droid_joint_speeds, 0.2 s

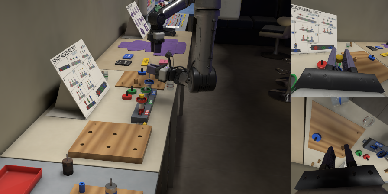R joints 11 74 -51 124 53 -69 14, 297 -379 188, 0 0 -100, -58 81 0, 28. L joints -1 5 -74 83 -105 -56 -72, 290 -123 158, 94 -34 9, -34 -94 0, 20. Torso joints 605. Base. Camera 57 1659 701, 13 -92 -36, -99 -15 2

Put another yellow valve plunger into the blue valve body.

[0.00, 0.00, 0.00, 0.00, 0.00, 0.00, 0.00, 0.70, 0.05, -0.03, -0.04, -0.21, -0.10, -0.08, 0.15, 1.00, 0.000, 0.000, 0.000, 0.00]
